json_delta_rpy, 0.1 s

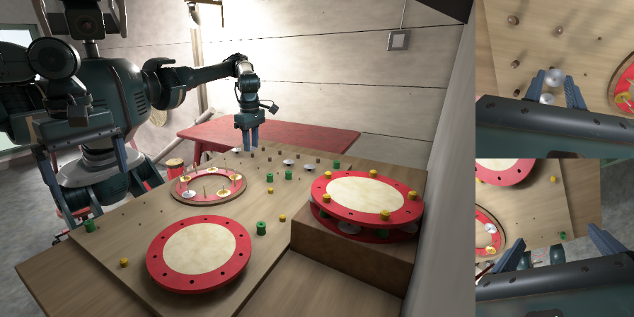R 374 -198 164, 0 0 -100, 0 -100 0, 110. L 353 316 59, 1 0 -100, 0 -100 0, 35. Base. Camera 869 -348 376, -60 69 -40, 77 64 -5

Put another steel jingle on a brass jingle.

{"left": {"position": {"x": -3.2, "y": -18.7, "z": 4.9}, "grip": 0.23}}
